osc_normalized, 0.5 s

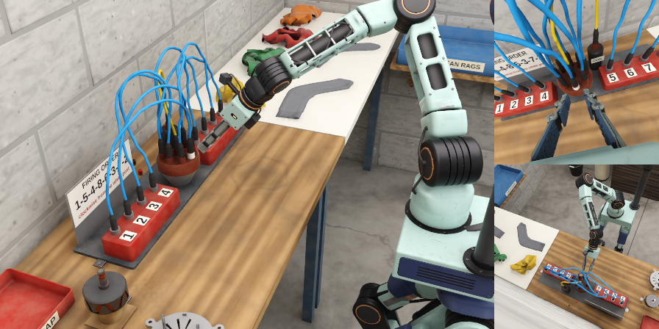R 624 -7 159, 64 1 -77, -1 -100 -2, 33. Base. Camera 52 1094 924, 32 -76 -56, -93 -38 -2

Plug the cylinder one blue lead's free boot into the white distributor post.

[-0.482, 0.009, 0.207, 0.000, -0.002, -0.001, 0.13, 0.000, 0.000, 0.000]
